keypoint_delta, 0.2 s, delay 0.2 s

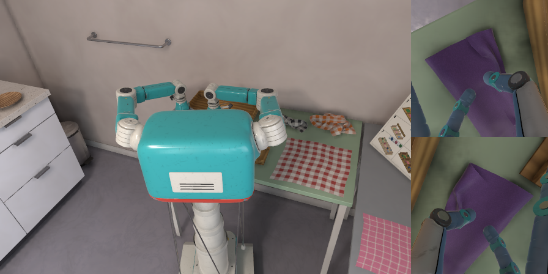R -32 1027 1384, 3 100 3, -61 4 -79, 18, tips 0 -15 123, 90 0 114, 0 16 123, -96 0 108. L -209 1027 1465, 3 100 7, 4 -7 100, 18, tips 0 16 123, 96 0 108, 0 -16 123, -93 0 111. Base. Camera 1095, -6 62 78, 100 9 0

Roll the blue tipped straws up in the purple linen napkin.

R499498491496501485492498501t500499500i504500497m500500500r500500500 L495493496491505477500499486t500500500i500500500m500500500r497500497 B500500500
